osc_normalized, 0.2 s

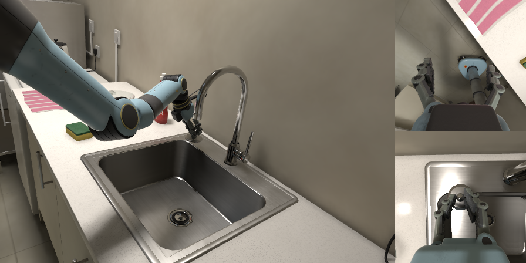R 595 -559 235, 37 -34 -86, -68 -73 -1, 20. L 614 241 355, 0 0 -100, 0 -100 0, 104. Camera -368 -638 687, 91 6 -42, 13 -98 13

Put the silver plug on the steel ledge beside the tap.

[0.187, -0.047, -0.032, 0.000, 0.000, 0.000, 0.99, 0.000, 0.000, 0.000, 0.000, 0.000, 0.000, -1.00]
